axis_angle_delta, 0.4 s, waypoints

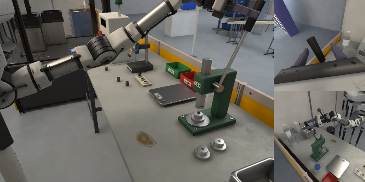R 673 -702 454, 3 -96 -29, -100 -4 5, 74. Camera -83 -639 539, 80 36 -48, 41 -91 -2

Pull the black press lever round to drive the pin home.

position: -1.2 -2.2 -0.5; rotation: 0.05 0.72 0.69 1.4
